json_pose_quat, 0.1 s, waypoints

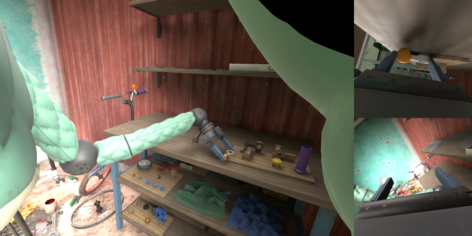R 740 -56 1305, 3 100 -7, 94 -5 -33, 110. L 796 -12 826, 5 -77 -64, 100 4 3, 82. Base. Camera 153 -271 1183, 72 63 -29, 66 -75 3
{"right": {"position": [0.740, -0.056, 1.305], "rotation": [0.550, -0.603, -0.413, -0.403], "gripper": 0.110}, "left": {"position": [0.796, -0.012, 0.826], "rotation": [0.315, 0.632, 0.647, -0.287], "gripper": 0.082}, "base": [0.000, 0.000, 0.000]}

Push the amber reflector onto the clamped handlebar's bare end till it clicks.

{"right": {"position": [0.740, -0.055, 1.305], "rotation": [0.549, -0.604, -0.414, -0.403]}, "left": {"rotation": [0.313, 0.633, 0.645, -0.292], "gripper": 0.070}, "base": [-0.001, 0.000, 0.000]}
